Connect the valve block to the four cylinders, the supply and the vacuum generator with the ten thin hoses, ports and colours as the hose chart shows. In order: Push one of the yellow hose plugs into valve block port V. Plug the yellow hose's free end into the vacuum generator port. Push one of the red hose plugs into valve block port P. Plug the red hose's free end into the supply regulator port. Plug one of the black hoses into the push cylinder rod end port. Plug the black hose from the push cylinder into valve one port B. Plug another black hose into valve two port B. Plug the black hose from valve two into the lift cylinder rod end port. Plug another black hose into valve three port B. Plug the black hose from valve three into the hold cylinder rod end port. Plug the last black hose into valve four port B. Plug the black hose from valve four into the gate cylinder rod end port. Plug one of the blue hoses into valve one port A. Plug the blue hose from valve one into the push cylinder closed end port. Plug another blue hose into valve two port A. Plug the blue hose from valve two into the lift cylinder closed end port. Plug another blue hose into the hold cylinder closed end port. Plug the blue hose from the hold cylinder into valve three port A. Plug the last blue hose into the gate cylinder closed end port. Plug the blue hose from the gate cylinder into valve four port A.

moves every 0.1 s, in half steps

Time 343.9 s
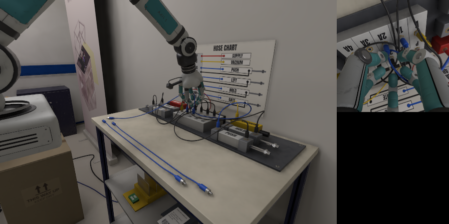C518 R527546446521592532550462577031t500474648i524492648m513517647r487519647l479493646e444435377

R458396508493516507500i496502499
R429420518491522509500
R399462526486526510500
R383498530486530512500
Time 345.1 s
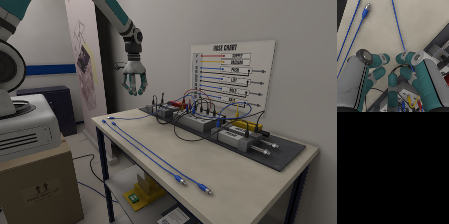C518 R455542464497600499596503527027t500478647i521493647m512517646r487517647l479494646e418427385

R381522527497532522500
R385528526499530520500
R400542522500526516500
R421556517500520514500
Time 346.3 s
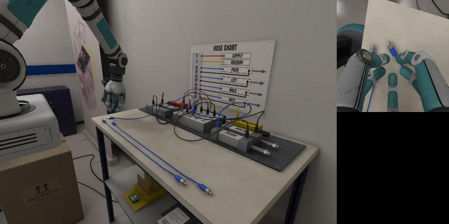C518 R426566471480598501598520499027t500478647i521493647m512517646r487517647l479494646e415435399

R479538507500512502500
R483544506500510500500
R492536499500506500500
R498524498
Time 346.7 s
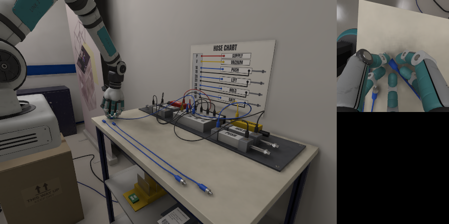C518 R423575473479598501598521492027t500478647i521493647m512517646r487517647l479494646e415439404

R501512496
R500504498
hold
R496502497
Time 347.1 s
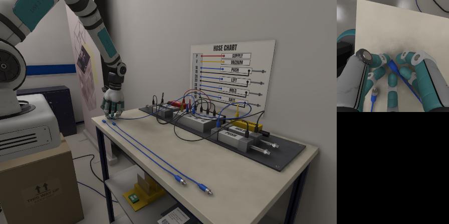C518 R423576473479598501597521492027t500478646i521493647m512517646r487517647l479494646e416440405

R492502497
R492502497t500500501
R492502497t500500501i498501500m499499500r502498500l501500500
R492500497t500503501i495502500m497496500r504496500l505501500
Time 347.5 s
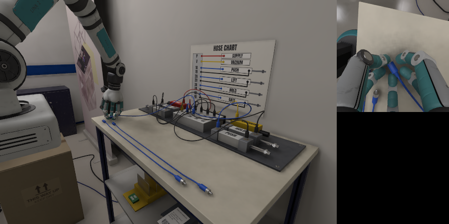C518 R422576473479598501597521492026t500479646i521493647m512517646r487517647l479494646e415440405

R494500497t500504500i494502499r504496499
R497500495t500499500i494502499m497496500r504495499l505501500
Ri495501500m500499500r501499500l505502500
R499502496i496501500l505502500
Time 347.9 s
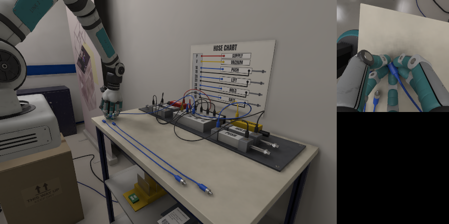C518 R421576473479598501598521492020t500480646i514496647m510514647r490514647l485495647e415440405

R496500497i495501500l505502500
Ri499500500m500501500l505502500
R498496498t500502499i496501497m496496497r504495497l504501497
R499492496t500505498i492502495m494492496r506491495l508502495
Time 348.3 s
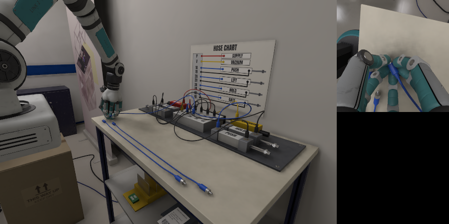C518 R420576473479598501598521492018t500480646i513496647m510513646r491513647l487497647e415440405

R499486496t500504499i493502496m495494497r505493496l506501496
R498480498t500502499i493502496m497497498r503496497l507501496
R500476498i492502496
Rl508502495
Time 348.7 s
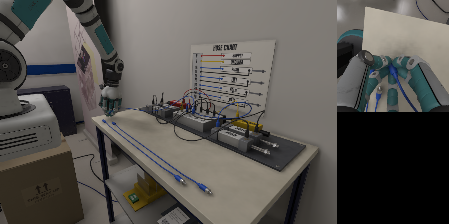C518 R420572473479598501598521492013t500483645i512496646m508511645r492510645l488496646e414438403

R501492496
Rr503497499l507501496
hold
R500496498t500503499i488503493m496495497r505494497l511502494
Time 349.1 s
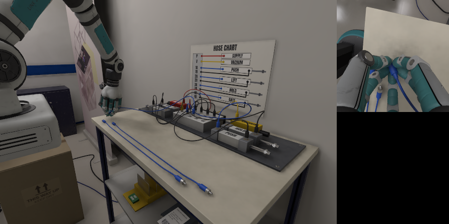C518 R420572473479598501598521492014t500483645i512496646m508511645r492510646l488496646e414438402

R507486497t500510494i479506485m491487490r510487489l521505486
R517470496t500511494i478506484m490486489r511486488l522506485
R529448496500500498500i477506484l522506484
R539430495501498494500i476506483m491487490r511486489l523506483
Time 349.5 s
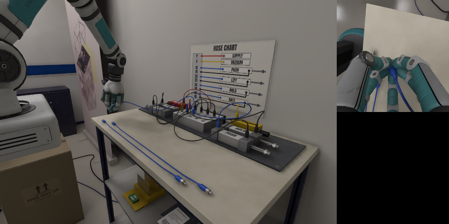C518 R424565473480598501598520492009t500485644i511496646m507509644r493509644l489496646e414435399

R555420494499496490500t500510494i475507482m490486490r511486488l524507482
R572418494498496486500t500511494i474507481m489485489r512485488l525507482
R585428496499496482500t500512493i473507479m489485488r512484486l526507480
R596440495499494480500i472507478m489484487r513483486l527507479
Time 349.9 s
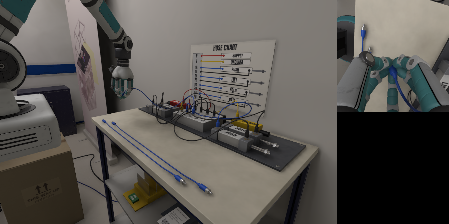C518 R442547472492600501600508496008t500485643i511496646m507509644r493509644l489496646e415430392

R604454497499494478500t500513492i471508477m488483486r513483485l528508478
R607462497499494476500i470508476r514482484l529508477
R607466497500492474500t500514491i469508475m487482485l530508476
R607466497500492474500t500515490i468508473m487481484r515481482l531508474
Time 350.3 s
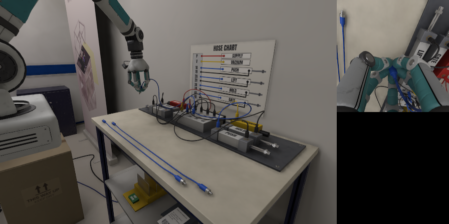C518 R464540472507600500600493500008t500486643i511496646m507508644r494508644l489496645e419430390

R607468497501494476500i467509472m486481483r515480482l532509473
R609472497501494478500t500516490i466509471m486480483r515479481l533509472
R605488497501494480500
R595510497501496482500t500516489i467508472m486480482
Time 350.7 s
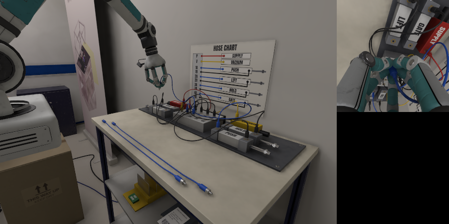C518 R491535471525597501597475505007t500486643i511496645m507508644r494508644l489496645e425432390

R567538497500498488500t500517488i469510474m483478478r517477477l531511474
R535558499501498492500
R510558499
R501544496
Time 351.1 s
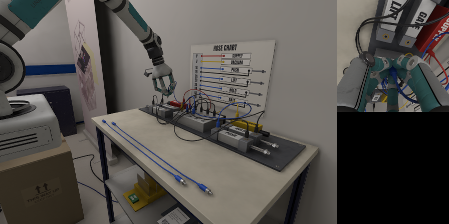C518 R498545472529596502595471506007t500486643i511497645m506508644r494508644l489496645e430437395

R499524496
hold
hold
hold
R490516501501500494500
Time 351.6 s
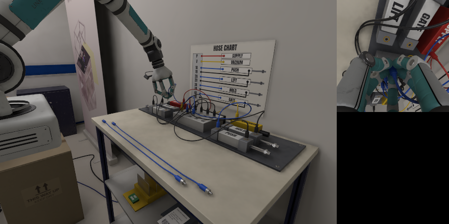C518 R498548471529596502595471506007t500486643i511497645m506508644r494508644l489496645e431438396

R483536504502500488500
R483544506502500486500
R487542504502500488500
R494534501501498492500
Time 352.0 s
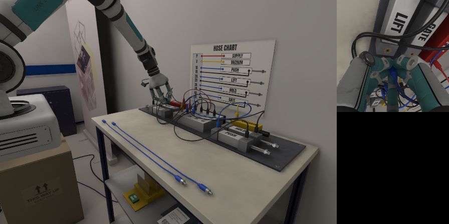C518 R495556473537593502593463506007t500486643i511497645m506508644r494508644l489496645e429440399

R498524498
R499512496
hold
hold
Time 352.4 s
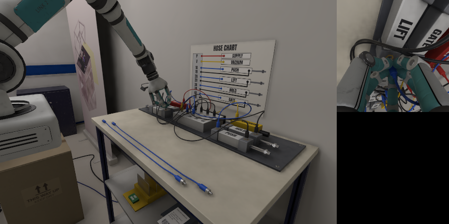C518 R495561473539592503592461506007t500486643i511497645m506508644r494508644l489496645e430442400

hold
R500498498
R500504498
R501508496
R501512496
